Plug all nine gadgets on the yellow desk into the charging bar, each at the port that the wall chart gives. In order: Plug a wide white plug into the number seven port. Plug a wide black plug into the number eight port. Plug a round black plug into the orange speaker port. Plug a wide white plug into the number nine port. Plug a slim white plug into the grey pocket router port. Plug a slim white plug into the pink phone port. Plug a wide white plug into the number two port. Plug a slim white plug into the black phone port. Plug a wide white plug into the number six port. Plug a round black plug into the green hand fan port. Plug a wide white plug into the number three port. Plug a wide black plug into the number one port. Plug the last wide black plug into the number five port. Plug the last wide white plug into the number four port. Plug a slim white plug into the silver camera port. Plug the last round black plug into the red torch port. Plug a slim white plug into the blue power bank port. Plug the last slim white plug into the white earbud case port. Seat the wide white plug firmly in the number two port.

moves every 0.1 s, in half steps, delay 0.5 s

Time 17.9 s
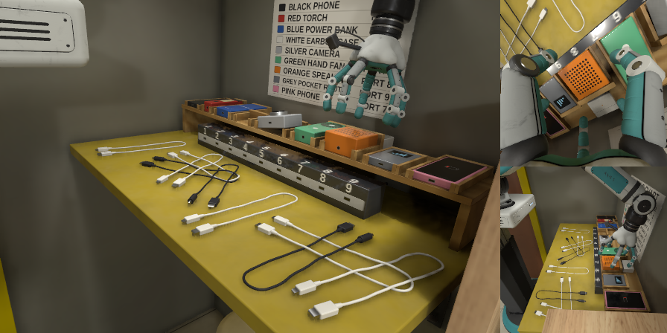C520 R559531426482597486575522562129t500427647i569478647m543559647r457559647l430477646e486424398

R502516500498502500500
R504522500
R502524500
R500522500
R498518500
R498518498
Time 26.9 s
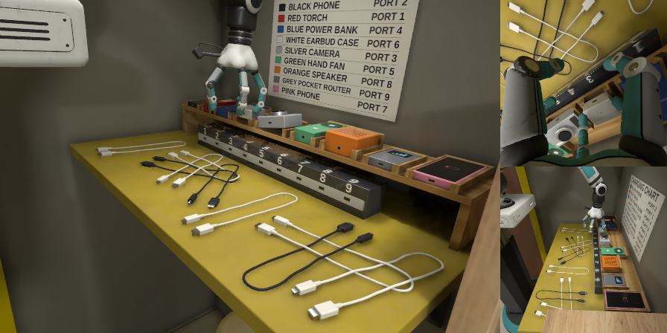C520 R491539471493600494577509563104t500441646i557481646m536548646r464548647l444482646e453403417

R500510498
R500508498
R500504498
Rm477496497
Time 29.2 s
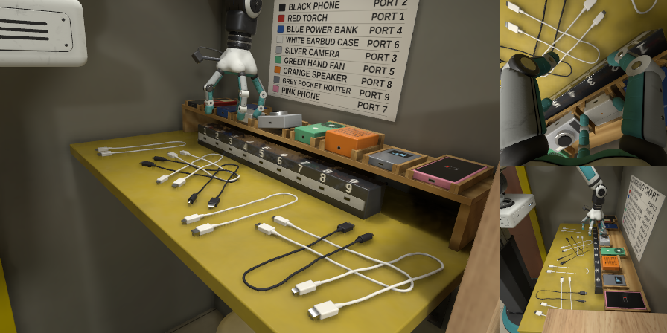C520 R490542470493600494577509563119t500428646i568478647m537553648r464554647l432478647e453405418

Rm495512498r505506499
Rm494510498r504503499
Rm495510498r503502499
Rm495506498r502501499
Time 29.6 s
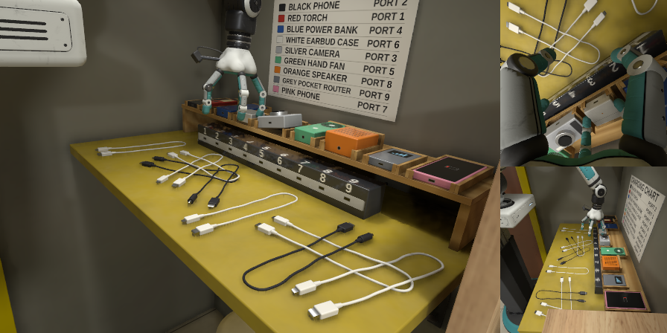C520 R490542470493600494577509563130t500425646i571477647m537559648r464565647l429477647e453404418

Rm496504499r501500499
Rm497502499r500499500
Rm497501500r499498500
R500492498m498500500r499498500
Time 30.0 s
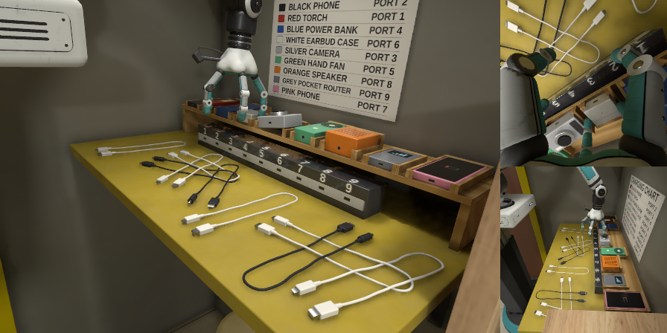C520 R491542470493600494577509563136t500425646i571477647m538567647r464567646l429477647e453405418

R500482498m499499500r498498500
R500466496m499497500r499498500
R503450494m501496500r495496500
R513446491502500498500t500503500i497501500m505492501r498493501l503501500
R530454485t500505500i495502500m503491500r500492500l505502500
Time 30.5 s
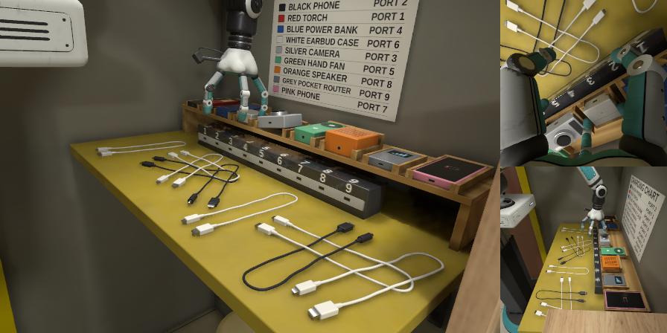C520 R491542471493600494577509563137t500425646i571477647m538568646r462565646l429477647e453405418

R551468480502500496500t500508500i492503500m500490500r504491500l508503500
R569478474505500494500t500510500i491503500m496490500r505491500l509503500
R578484471507500493500t500509500i490503500m494490500r506491500l510503500
R580486469505498493500t500506500i489503500m493490500r507491500l511503500
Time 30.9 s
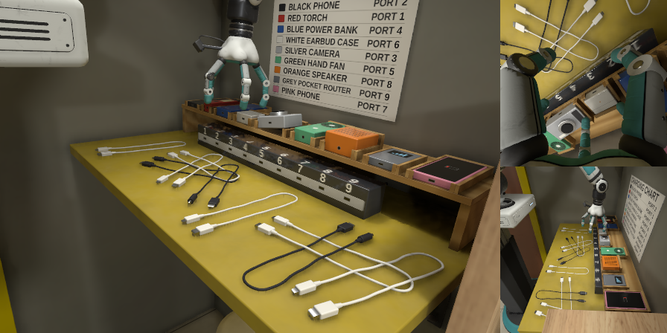C520 R492532470494600495577508563133t500425646i571477647m539564646r458561646l430477647e451400414

R570492472505498494500t500505500i489504500m493490500r507491500l511504500
R555502476505500494500t500505500i488504500m493491500r507490500l511504500
R536508484t500507500i489504500m493491500r507490500l511504500
R515512492t500508500i489504500m493491500r507490500l511504500
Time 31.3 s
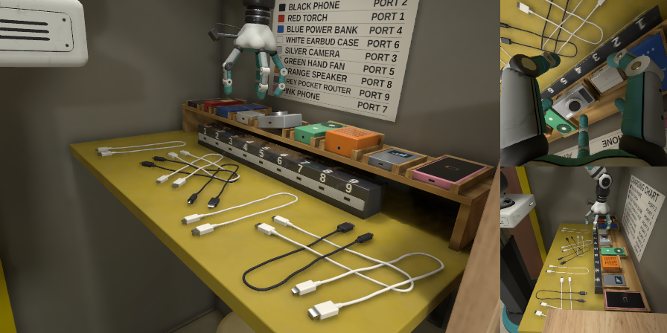C520 R506527465497600498578503563111t500436646i561480646m538552646r463551646l439480647e455398409

R502510496t500509500i489504500m493491500r507491500l511503500
Rt500510500i489503500m493491500r507491500l512503500
Rt500511500i490503500m494491500r504495500l511503500
Rt500511500i495501500m498496500r503496500l505502500
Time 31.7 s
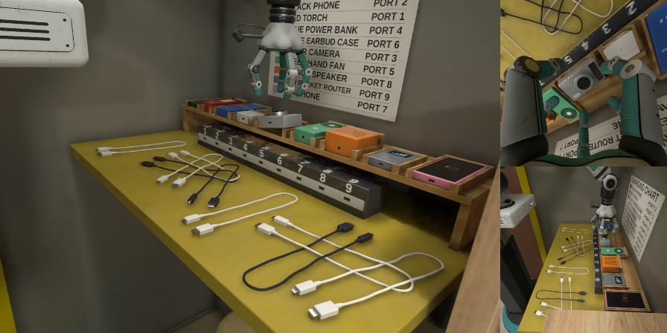C520 R519527461501600501577499563088t500443646i548485647m529541646r471540646l452485647e460400407

Rt500511500i496501500m498496500r502497500l504502500
Rt500503499i494502498m497495498r504495498l506502498
Rt500512495i478507491m487482491r513482491l521507491
Rt500502500i499500500m499500500r500499500l500500501
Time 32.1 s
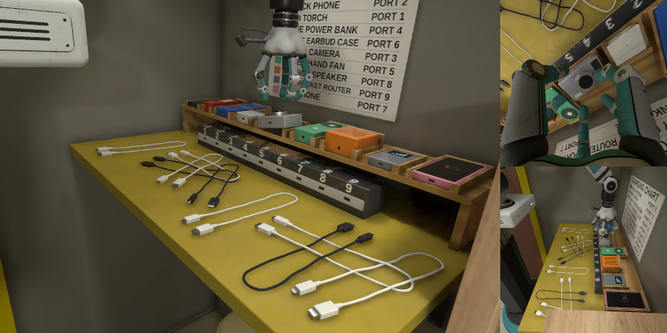C520 R520529461501600501577499563063t500455646i535489647m522530646r479530646l465488647e460401407

Rl495498502
Ri509497504m505507504r494507504l491497504
R500502500498500498500t500501501i505498502m503504502r497505502l495498501
R498506502493500493500r499502501
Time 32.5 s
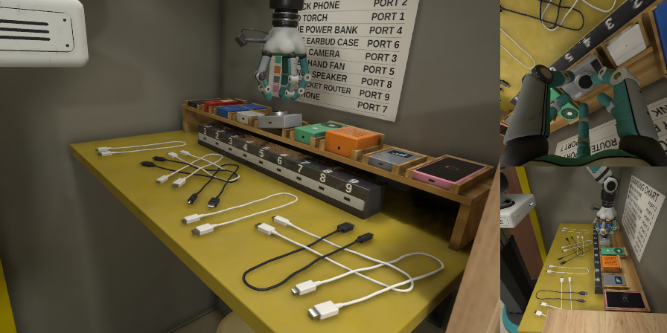C520 R520529461501600501577499563045t500465645i526491644m517522644r484523644l474492644e460401407

R498512504487502488500
R497520508482502484500i501500500
R497522508482502484500
R498522504487502486500
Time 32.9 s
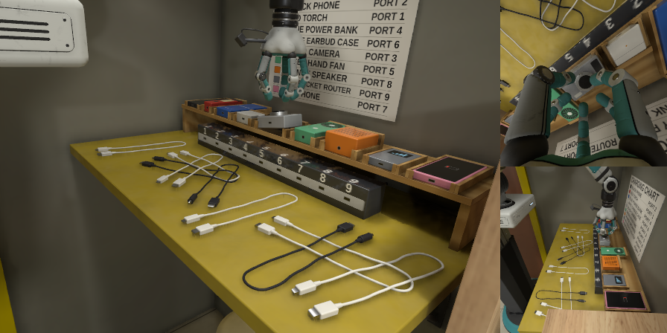C520 R520529461502600500577499564048t500466646i529490646m518525646r482525646l471490646e460401408

R500520498493502491500
R503516494
R503514494
R500508496
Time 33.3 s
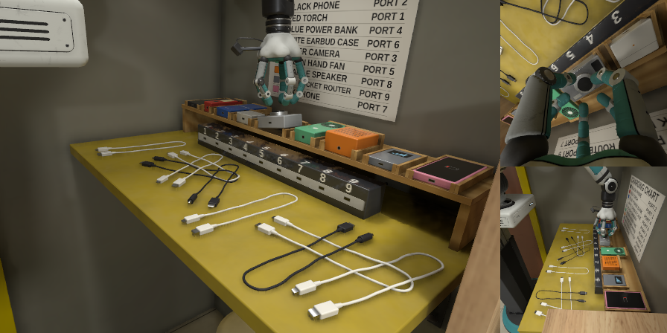C520 R519533462512599488578498563049t500468646i530490647m519526646r481526647l469490646e459404413

R500502498
hold
hold
hold
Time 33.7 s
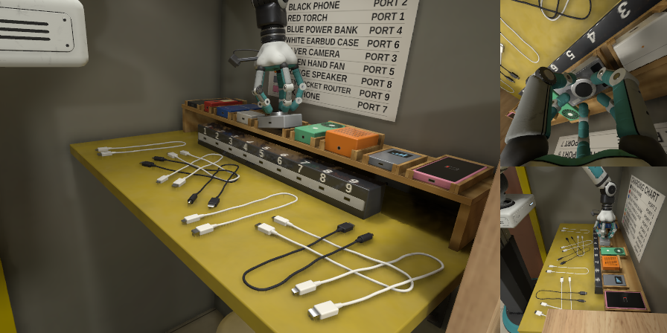C520 R520537462515598485578497562049t500468646i531490647m519526646r481526647l469490646e460407416

Rt500504500i496501500m498497500r502497500l504501500
Rt500507500i493502500m496494500r504494500l507502500
Rt500510500i490503500m494492500r506491500l510503500
Rt500501499i498501499m499498499r501498499l502501499
R500500496t500503497i494502496m497496496r503496496l505502496
Rt500504496i493502495m497495495r504495495l506502495
hold
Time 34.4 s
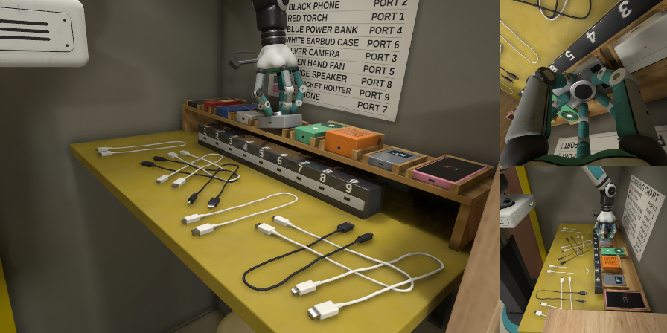C520 R520538462515598485578497562046t500470646i529490647m518525646r482525647l471490646e460407416

Ri492502496
Ri493502497m498496499r503496498
Rt500502499i495501498m499498500r501499499l503500499
Rr501499500
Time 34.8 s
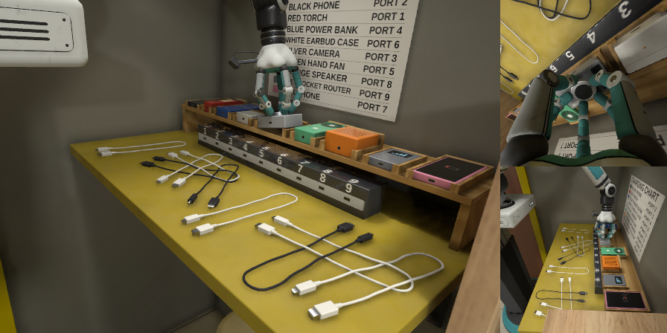C520 R520538462515598485578497562038t500472646i526491646m516522645r484521646l474492646e460407416

R500498496502498502500
R500496496504498504500
R503494494505498507500
R503492494509498507500
R505490493511498507500t500502500i496501499r502497499l502501500
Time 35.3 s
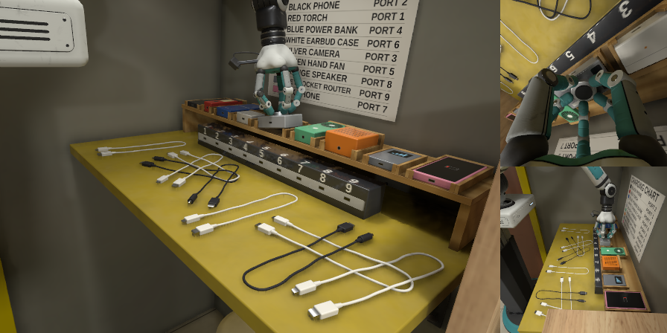C520 R520538462516598485578497562037t500472645i526491646m515521645r485521645l475492645e460407416

R505490494509498509500t500502500i497502499m498498499l503502499
R502494496507498507500t500502500i497501499m498497499r502497499
R502496498506496503500t500496502i505499502m503504502r497504502l495499502
R502498498504496502500t500499502i502499503m501502503r499502503l498499503
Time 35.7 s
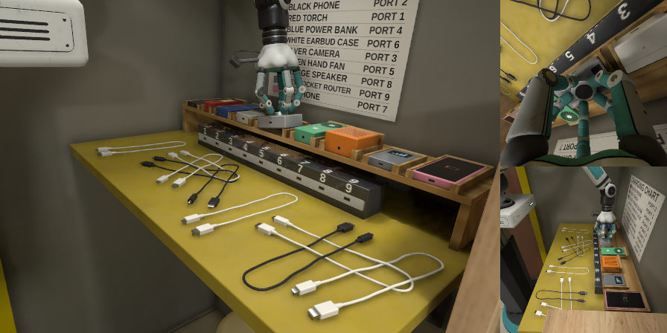C520 R520537462512599488577498563035t500474645i524492645m515520645r485520645l477491644e460406414

Rt500501502i501500503m500500503r500500503l499500503
Rt500504501r502498501l502501501
Rt500505500i497501500m498497500r502497500l504501500
Rt500505498i492502497m495493497r505493497l508502497
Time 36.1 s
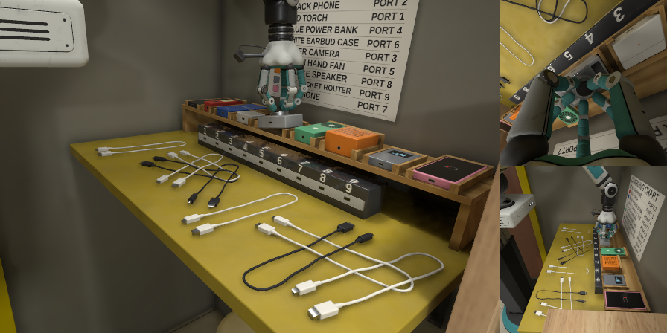C520 R521536462507600495577498564030t500476645i521493644m513518644r487518644l479493644e461405412

R500500496502500500500t500510495i486505493m491488493r509487493l514505493
R502502496504500504500t500511494i484505492m490487491r510486491l515505492
R503502494505500507500t500498501i504499502m503504502r497504502l497499502
R500502496506500505500t500494504m506508505
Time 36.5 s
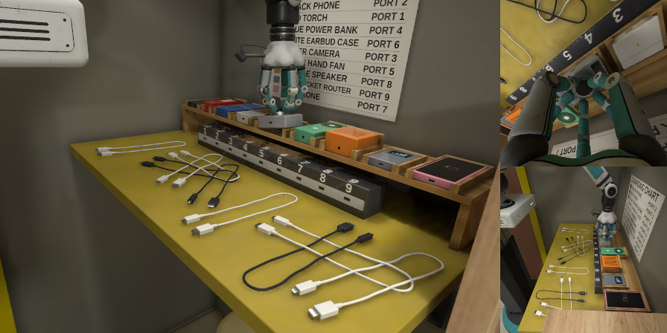C520 R521536462506600496576498565031t500476647i522493647m514519647r487519647l477493647e462405411

R500502498504500502500t500493504l494498503
Rt500498501l497499501
hold
hold
